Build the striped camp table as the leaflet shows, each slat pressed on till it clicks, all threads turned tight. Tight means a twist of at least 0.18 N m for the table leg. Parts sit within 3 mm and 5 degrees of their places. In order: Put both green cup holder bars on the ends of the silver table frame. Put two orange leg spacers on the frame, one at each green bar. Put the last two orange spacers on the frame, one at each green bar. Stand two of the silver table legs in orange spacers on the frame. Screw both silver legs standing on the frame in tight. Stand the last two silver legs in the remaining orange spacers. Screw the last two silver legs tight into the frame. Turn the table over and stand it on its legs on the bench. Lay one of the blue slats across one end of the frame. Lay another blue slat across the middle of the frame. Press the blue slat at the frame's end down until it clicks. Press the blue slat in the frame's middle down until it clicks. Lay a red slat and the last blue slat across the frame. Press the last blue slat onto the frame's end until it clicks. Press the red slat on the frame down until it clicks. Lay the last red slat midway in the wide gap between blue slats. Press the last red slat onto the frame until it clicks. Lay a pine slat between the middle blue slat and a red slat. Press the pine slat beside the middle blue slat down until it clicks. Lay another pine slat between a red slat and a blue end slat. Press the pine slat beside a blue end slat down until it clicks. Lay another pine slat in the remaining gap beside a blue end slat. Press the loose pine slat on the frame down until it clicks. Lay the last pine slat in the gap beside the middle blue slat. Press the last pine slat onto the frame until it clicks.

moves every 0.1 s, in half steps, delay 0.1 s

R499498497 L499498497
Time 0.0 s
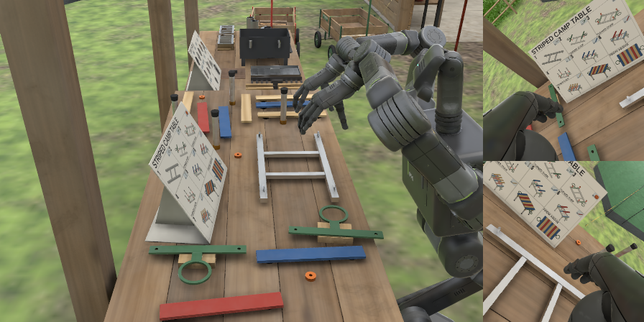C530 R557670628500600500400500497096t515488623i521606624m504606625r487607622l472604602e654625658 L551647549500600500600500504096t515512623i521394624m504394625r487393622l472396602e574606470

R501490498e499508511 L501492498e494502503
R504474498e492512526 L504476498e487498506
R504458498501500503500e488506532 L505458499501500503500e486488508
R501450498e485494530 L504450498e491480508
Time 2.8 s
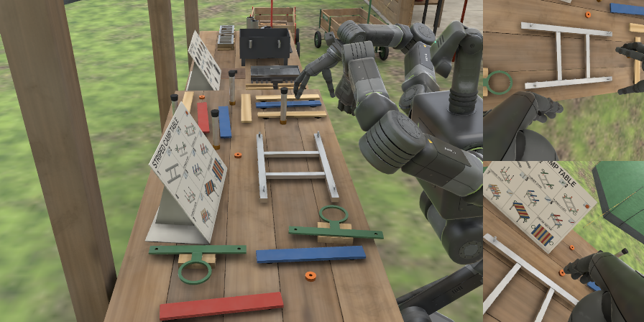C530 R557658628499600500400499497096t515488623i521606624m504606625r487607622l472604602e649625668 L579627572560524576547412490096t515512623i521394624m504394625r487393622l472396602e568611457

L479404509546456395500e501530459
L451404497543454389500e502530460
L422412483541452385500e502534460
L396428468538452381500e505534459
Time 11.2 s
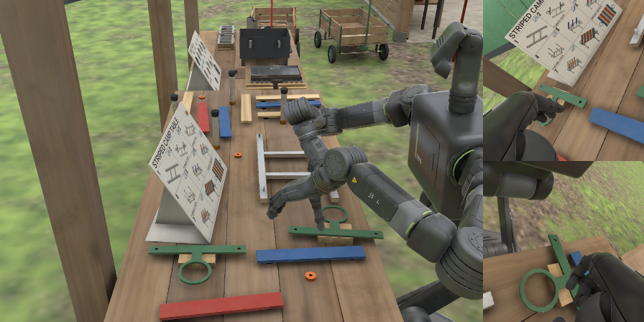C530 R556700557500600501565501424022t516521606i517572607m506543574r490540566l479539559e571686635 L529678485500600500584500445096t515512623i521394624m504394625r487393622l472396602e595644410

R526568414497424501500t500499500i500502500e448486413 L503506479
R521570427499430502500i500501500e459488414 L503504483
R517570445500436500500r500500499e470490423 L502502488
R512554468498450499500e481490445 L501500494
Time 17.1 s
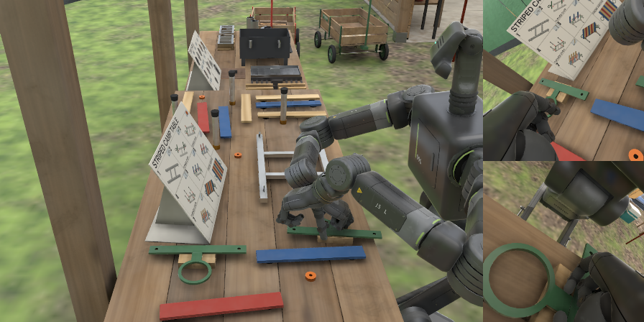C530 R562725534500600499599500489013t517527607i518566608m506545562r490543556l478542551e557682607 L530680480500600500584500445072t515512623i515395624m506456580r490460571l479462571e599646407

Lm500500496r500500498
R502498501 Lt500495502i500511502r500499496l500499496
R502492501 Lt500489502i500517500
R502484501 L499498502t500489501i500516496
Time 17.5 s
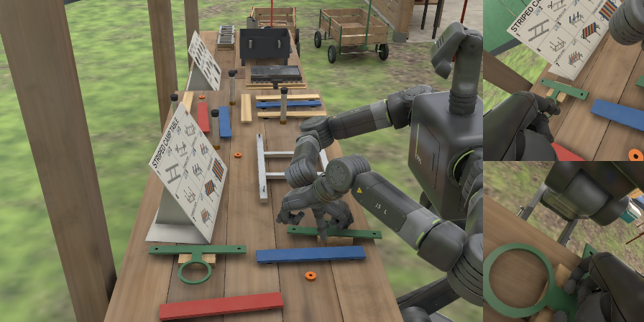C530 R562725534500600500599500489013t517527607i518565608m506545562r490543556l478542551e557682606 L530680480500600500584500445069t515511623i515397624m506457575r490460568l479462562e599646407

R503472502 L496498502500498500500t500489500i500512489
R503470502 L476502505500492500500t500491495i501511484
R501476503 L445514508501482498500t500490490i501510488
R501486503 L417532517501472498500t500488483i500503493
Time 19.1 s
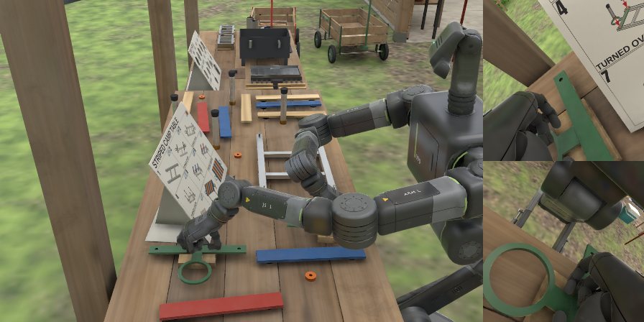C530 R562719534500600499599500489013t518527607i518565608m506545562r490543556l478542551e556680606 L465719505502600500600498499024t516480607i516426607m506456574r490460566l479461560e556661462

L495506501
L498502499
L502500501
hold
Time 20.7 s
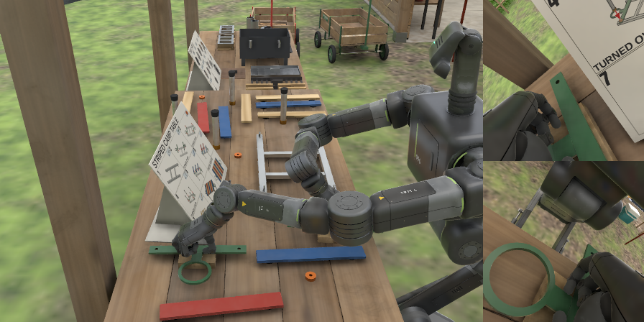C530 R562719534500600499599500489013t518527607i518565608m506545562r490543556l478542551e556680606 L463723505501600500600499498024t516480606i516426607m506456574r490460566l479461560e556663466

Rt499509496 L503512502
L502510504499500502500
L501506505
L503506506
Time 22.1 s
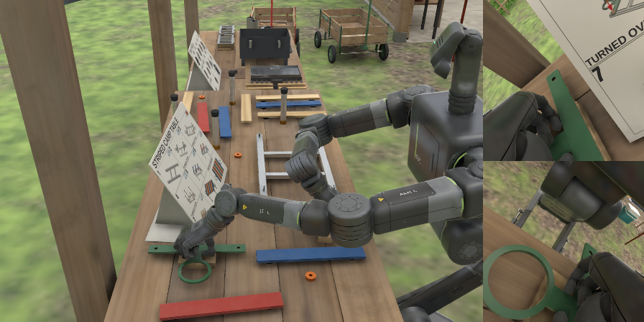C530 R562719534500600499599500489013t516527607i518565608m506545562r490543556l478542551e556680606 L463725506499600500600501498018t517476607i517431608m506456574r490460566l479461560e556665467

Lt500497500i500505500
L503500502t500497500i500505500
Lt500501500i500501500
Lt500497498i501504498m500500498r500500498l500500498
L504500500t500493497i501507497m500500497r500500497l501500497
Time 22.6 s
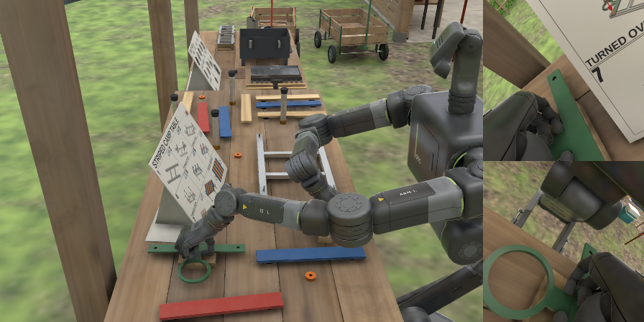C530 R562719534500600499599500489013t516527607i518565608m506545562r490543556l478542551e556680606 L463725506499600500600501498014t517475607i518435608m506457574r490460566l479461560e556665467

Lt500492497i501508497m500500497r500500497
Lt501491497i502510496m500500497r500500497l501499497
Lm500500497r500500497
Lm500500497r500500497l500500498
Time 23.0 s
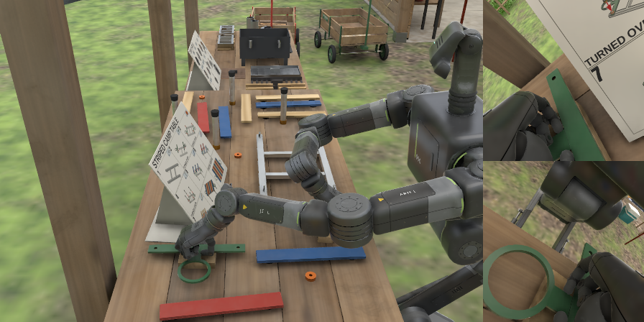C530 R562719534500600499599500489013t516527607i518565608m506545562r490543556l478542551e556680606 L463725506500600500600500498013t517473607i518435608m506456570r490460562l479460556e556665467

Lm500500497r500500497l500500498
hold
Lm500500497r500499497l500499498
hold
Lm500500497l500499498
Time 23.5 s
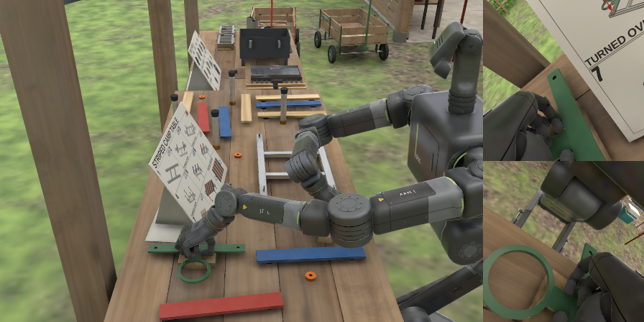C530 R562719534500600499599500489013t516527607i518565608m506545562r490543556l478542551e556680606 L463725506500600500600500498013t518473607i518435608m506456566r490459559l479460553e556665467

L502500501m500499498r499499499e502518504
Le506532506
Le507538508
Lm500499499r500499499l500499499e507536511
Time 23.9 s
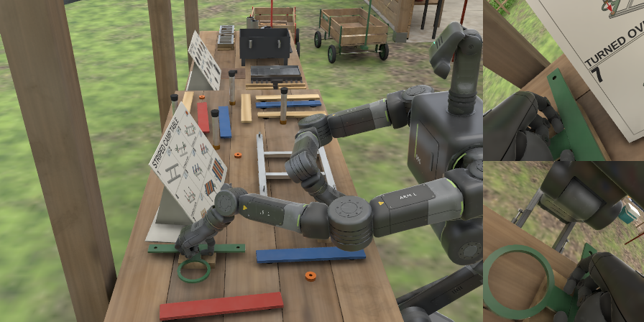C530 R562719534500600499599500489013t516527607i518565608m506545562r490543556l478542551e556680606 L463725506500600500600500498013t518473607i518435608m506456563r490458557l478459551e556668467

Le508536514
Le509536517
Le508534518
Le509532521
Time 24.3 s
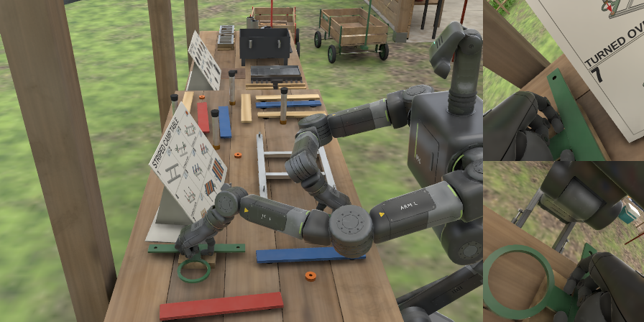C530 R562719534500600499599500489013t516527607i518565608m506545562r490543556l478542551e556680606 L463725506500600500600500498014t518473607i518435608m506455562r490457556l478458551e558675469

Le509530524
Le508528526
Le509526528
Le508524530
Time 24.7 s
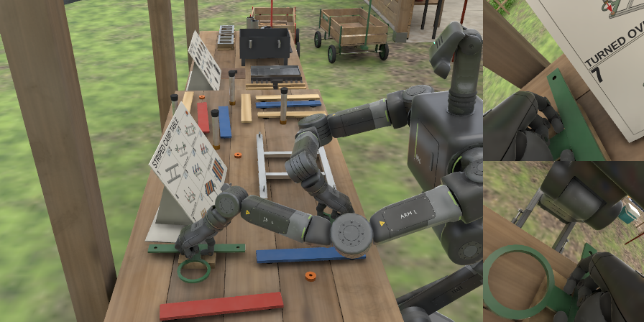C530 R562719534500600499599500489013t516527607i518565608m506545562r490543556l478542551e556680606 L463725506500600500600500498014t518473607i518435608m506455562r490457556l478458551e560682474

Le509520533
Le508518534
Le507516536
Le507512536
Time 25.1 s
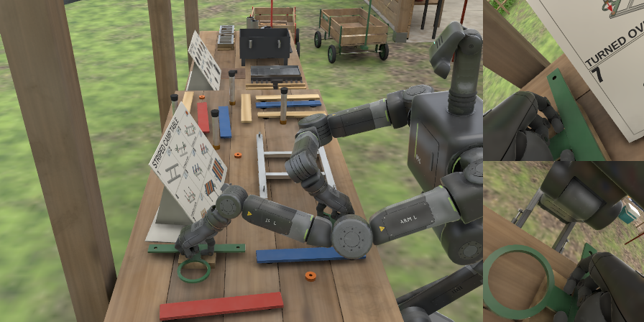C530 R562719534500600499599500489013t516527607i518565608m506545562r490543556l478542551e556680606 L463725506500600500600500498014t518473607i518435608m506455562r490457556l478458551e561686480

Le507508536
Le506506538
hold
hold
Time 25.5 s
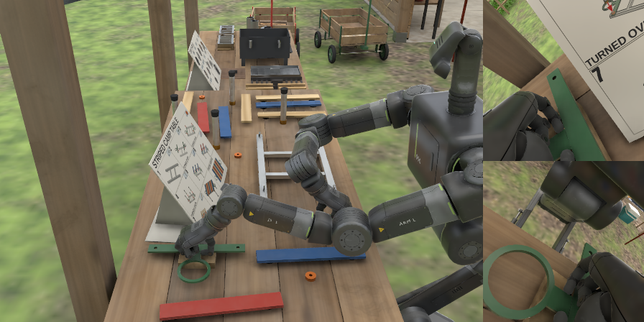C530 R562719534500600499599500489013t516527607i518565608m506545562r490543556l478542551e556680606 L463725506500600500600500498014t518473607i518435608m506455562r490457556l478458551e563689488

hold
L503496499
L503488499
L501476498e494492490
R502494501 L501464498e492486482
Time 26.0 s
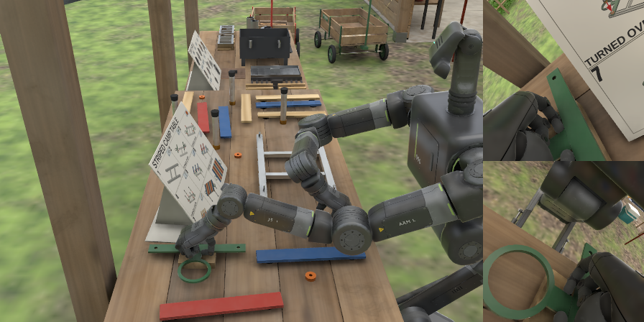C530 R562719534500600499599500489013t516527607i518565608m506545562r490543556l478542551e556680606 L463725506500600500600500498014t518473607i518435608m506455562r490457556l478458551e563689489

R502482501 L504456498e491484479
R497464501 L511450497e492486477
R485432503500502500500e484448500 L523444492500502500500e498496471
R471402506e478420501 L536440486500506500500e504508468
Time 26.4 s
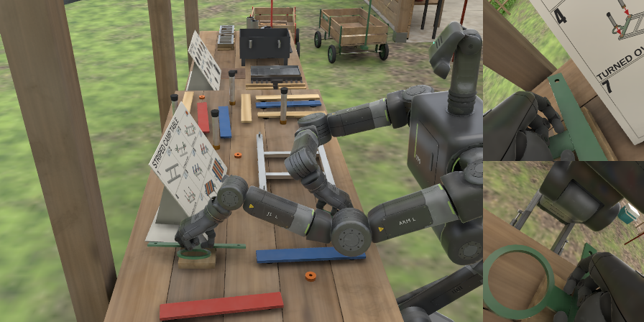C530 R562716534500600499599500489013t516527607i518565608m506545562r490543556l478542551e556678606 L464717506500600500600500498013t518473607i518435608m506455562r490457556l478458551e562687484

R458390508499502502500e480404502 L558436475499512497500e510518450
R451394509499504502500e486408501 L578430469499522497500e512516422
R451406509500504500500e492414498 L593424463499530497500e514500395
R459426504498502499500t502509496e496432491 L598422462499536497500e515490401
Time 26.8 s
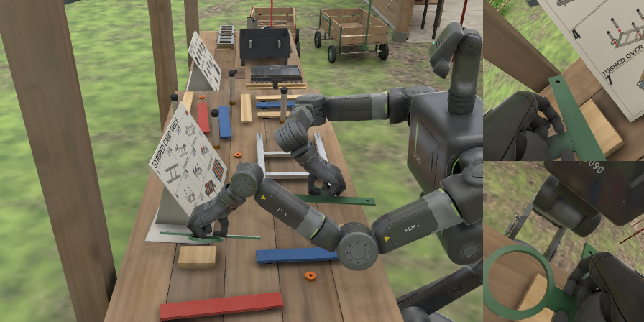C530 R553694536499600499599501487013t516527607i518565608m506545562r490543556l478542551e552659607 L475703501500600499599500489013t518473607i518435608m506455562r490457556l478458551e564690472

R466448499e497454485 L600416458500538496500e515490421
R473464494502498501500e499464481 L598414457502538497500
R477472492502496501500e496460470 L589420457503536499500
R477472487502496501500e499458469 L579428458502534501500e514472435
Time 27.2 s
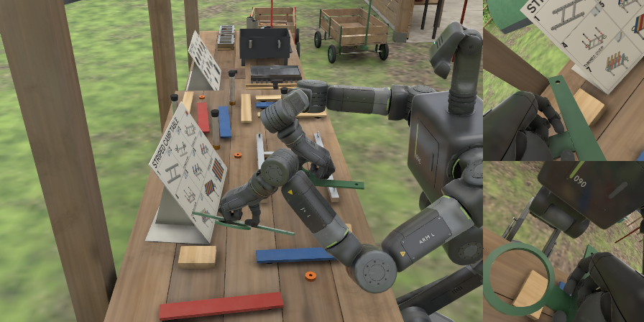C530 R545682536500600498599500486013t518527607i518565608m506545562r490543556l478542551e551647604 L496686492501600499593499463013t518473607i518435608m506455562r490457556l478458551e568689454

R481476489502498501500e500466472 L556448467503526499500e515466433
R486478492502498501500e501472478 L533466479503516499500e513470450
R494488499e500486488 L516484493e507484476
hold
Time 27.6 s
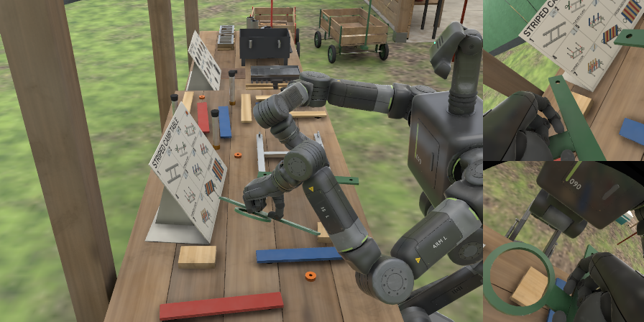C530 R540677533500600500599500489013t518527607i518565608m506545562r490543556l478542551e551640599 L508675485499600500584500446013t518473607i518435608m506455562r490457556l478458551e571683442

hold
hold
hold
B500496500
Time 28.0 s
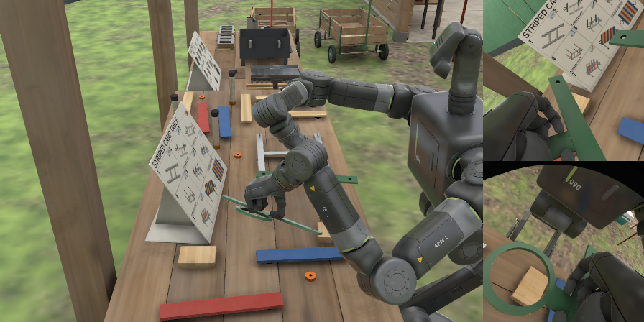C530 R540677533500600500599500489013t518527607i518565608m506545562r490543556l478542551e551639598 L509675485500600500584500446013t518473607i518435608m506455562r490457556l478458551e571683441

B501489500
B502481500
Rt499509496 B503474499
B504467499
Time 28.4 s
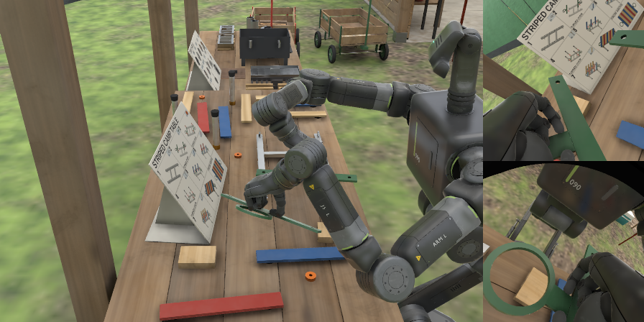C530 R540677537500600500599500489013t518527607i518565608m506545562r490543556l478542551e550639603 L508675489500600501584500446013t518473607i518435608m506455562r490457556l478458551e570683445

B505460499
L503496499 B505454500
B506450500
B506444499
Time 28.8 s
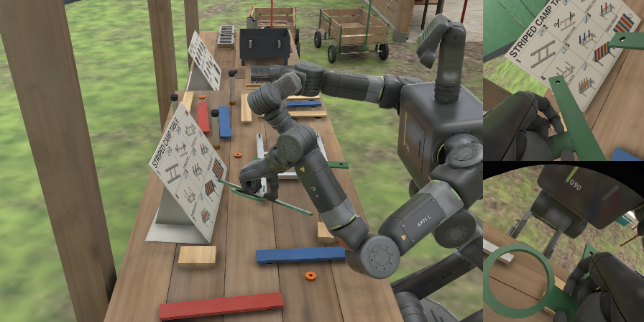C530 R537677555500600500599500488013t517527607i518565608m506545562r490543556l478542551e548639620 L506675506500600500584500446013t518473607i518435608m506455562r490457556l478458551e568683462

B507440499
B507437499
B507434499
B507431499
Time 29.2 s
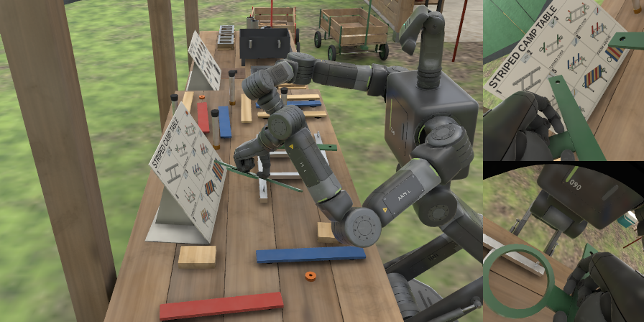C530 R533677581500600500599500488013t517527607i518565608m506545562r490543556l478542551e544639646 L502675533500600500584500445013t518473607i518435608m506455562r490457556l478458551e564683488

B508430499
B508429498
B508430499
B508431499
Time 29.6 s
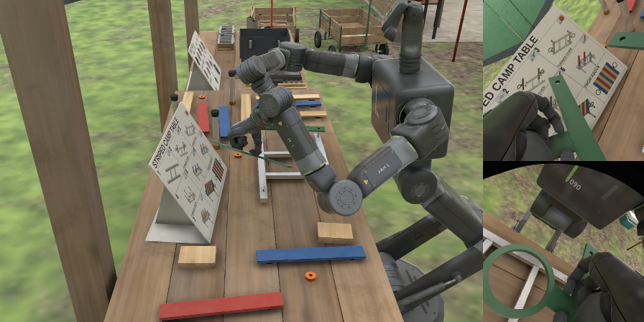C530 R529677612500600500599500488013t517527607i518565608m506545562r490543556l478542551e540639677 L497675564500600500584500445013t518473607i518435608m506455562r490457556l478458551e559683519

B507435499
B507437499
B507440499
B506444499
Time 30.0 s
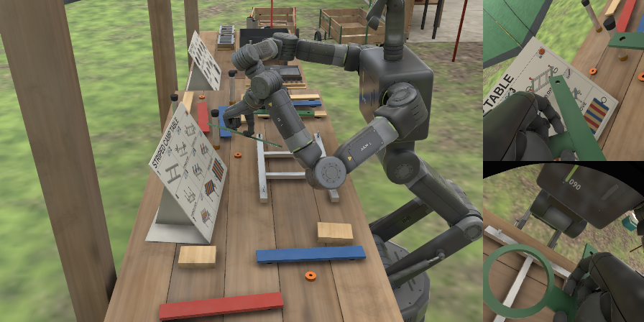C530 R525677642500600500599500488013t517527607i518565608m506545562r490543556l478542551e537639706 L493675594500600500583500445013t518473607i518435608m506455562r490457556l478458551e555683548

B506450499
R503496499 B505456499
R502496497500500500500 B504462499
B503469500
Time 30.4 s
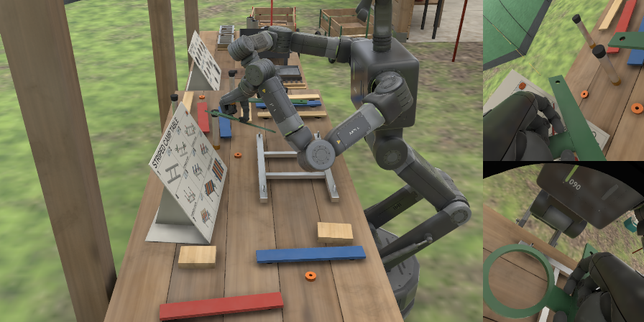C530 R522677665500600500599500487013t517527607i518565608m506545562r490543556l478542551e534639730 L490675617500600500583500445013t518473607i518435608m506455562r490457556l478458551e552683571

B503476500
B502483500
B501490500
hold
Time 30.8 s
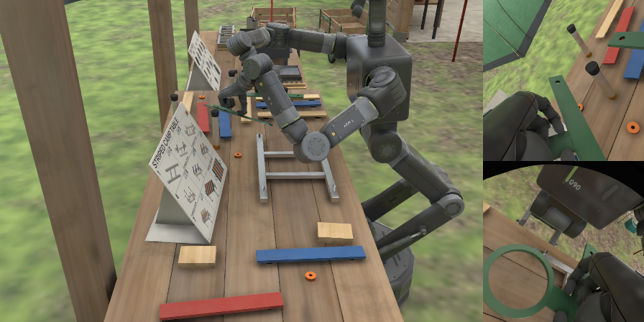C530 R520677677500600499599500487013t517527607i518565608m506545562r490543556l478542551e532639741 L488675629500600500583500444013t518473607i518435608m506455562r490457556l478458551e550683583

hold
hold
R502506501e492542493 L502506501e498506499
R500524504e485596487 L500524504e496522495
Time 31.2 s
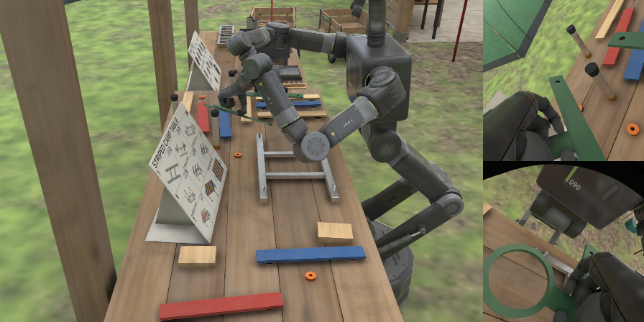C530 R520677677500600500599500487013t517527607i518565608m506545562r490543556l478542551e532639742 L488675629500600500583500445013t518473607i518435608m506455562r490457556l478458551e550683583

R500542504499500497500e482610487 L498542503499500497500e493538492
R499550502e483588493 L499550502e493546489
R500548500e484564500 L502548501e493548489
R503542502e485556503 L503540502e490546490
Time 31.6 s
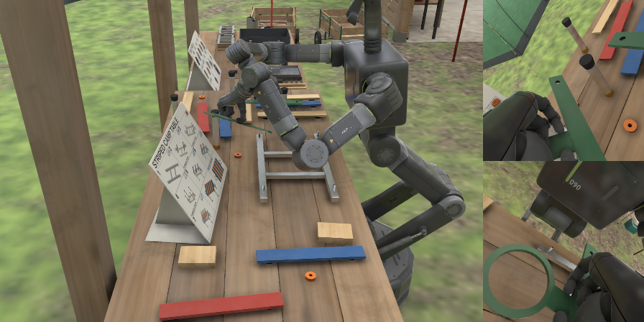C530 R519685677501600499599499487013t517527607i518565608m506545562r490543556l478542551e529659740 L488684629501600500583499445013t518473607i518435608m506455562r490457556l478458551e549690582

R505536503e485554503 L503536502e487544490
R505530503e483550502 L503530502e484540491
R503520502e481542501 L505518503499500502500e480532491
R503502502501500503500e489518499 L506498501e488512493
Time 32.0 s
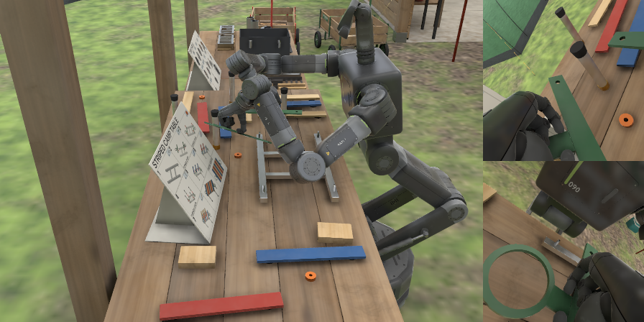C530 R520695677501600500599499487013t517527607i518565608m506545562r490543556l478542551e525671741 L488693629501600500583499445013t518473607i518435608m506455562r490457556l478458551e547700579

Le498498496
R506492501
hold
hold
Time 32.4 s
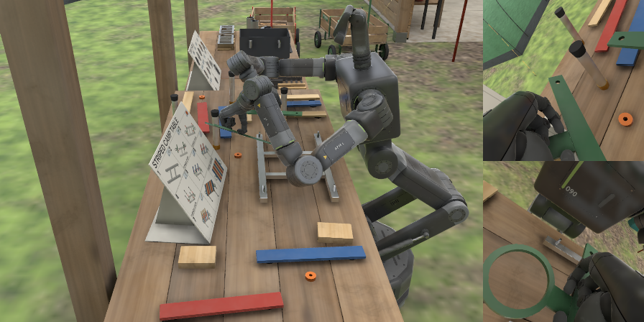C530 R520695677499600500599501487013t517527607i518565608m506545562r490543556l478542551e524673741 L489693629500600500583500445013t518473607i518435608m506455562r490457556l478458551e545701578

R499500502499496497500e499494497 L510496487505496499500e512496479
R500500500502492497500e499484495 L526490467508492498500e533488450
R504506498505486496500e500474488 L552488438515484495500e566484418
R508514498506480494500e499470486 L572492414518478492500e591494409
